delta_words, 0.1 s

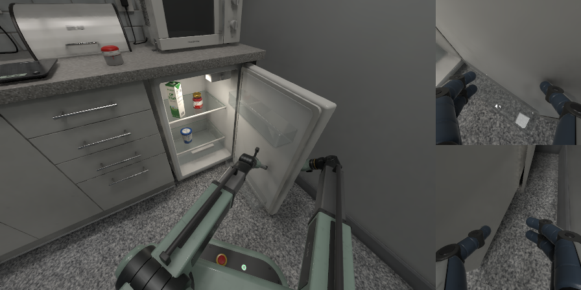R 437 757 634, -53 69 48, 67 0 74, 54, tips 0 -36 146, 12 35 147, -12 35 147. L 227 696 611, 40 71 58, 83 0 -56, 100, tips 0 59 146, 12 -58 147, -12 -58 147. Camera 1090, 0 67 74, 100 0 0

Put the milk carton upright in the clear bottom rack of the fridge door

R right 0 open 1t500500500i500500500m500500500 L left 18 up 3 near 3 ccw 1 open 6t500503500i500497500m500497500
